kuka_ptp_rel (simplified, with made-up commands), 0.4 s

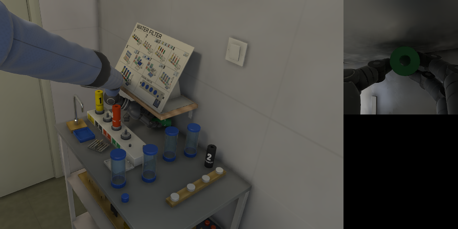R joints 63 -1 -98 24 -56 -65 89, 1032 -237 33, 41 -77 -50, 90 43 9, 26, tips 0 -23 176, 15 27 178, -15 23 177. Torso joints 921. Base. Camera -124 -708 814, 81 28 -51, 37 -92 8

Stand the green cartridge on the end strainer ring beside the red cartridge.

PTP_REL {A1 -0.19, A2 -1.78, A3 0.25, A4 -3.78, A5 -0.31, A6 -0.10, A7 -3.54}
GRIP(10.8)
SET_thumb({thumb_x 0.0, thumb_y 1.0, thumb_z -0.5})
SET_index({index_x 0.0, index_y -1.0, index_z -0.4})
SET_middle({middle_x 0.0, middle_y -1.0, middle_z -0.5})
